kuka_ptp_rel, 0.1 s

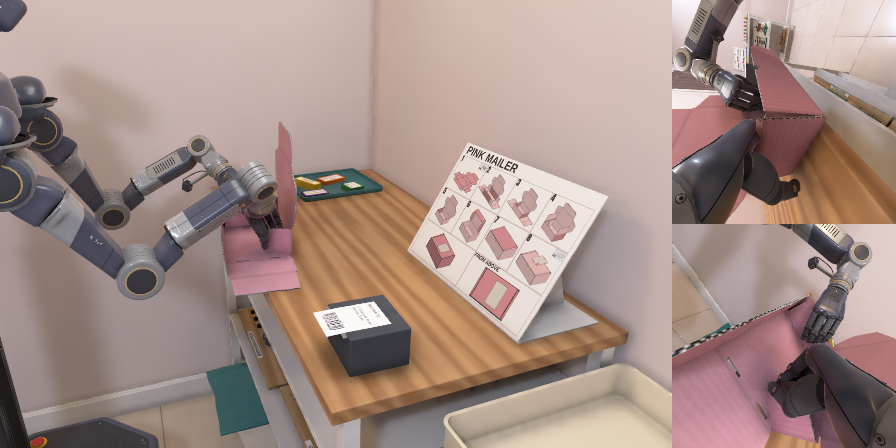R joints -6 44 3 74 37 -98 -89, 576 -58 884, 36 6 -93, -13 99 1, 0, tips 29 41 121, 21 48 125, 5 38 120, -12 47 122, -27 49 109. L joints 28 35 -28 85 58 -79 -101, 592 147 882, 66 -8 -75, 10 100 -2, 47, tips 15 -16 125, 21 -78 126, 4 -79 126, -12 -79 121, -28 -80 110. Torso joints 530. Base. Camera 300 -1234 1419, 33 86 -38, 93 -36 0

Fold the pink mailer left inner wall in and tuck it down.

L: PTP_REL {A1 -0.16, A2 -0.07, A3 -0.06, A4 -0.07, A5 0.05, A6 0.16, A7 -0.15}
L: GRIP(39.1)
L: SET_index({index_x 0.0, index_y -1.3, index_z 0.3})
L: SET_middle({middle_x -0.1, middle_y 1.4, middle_z 0.0})
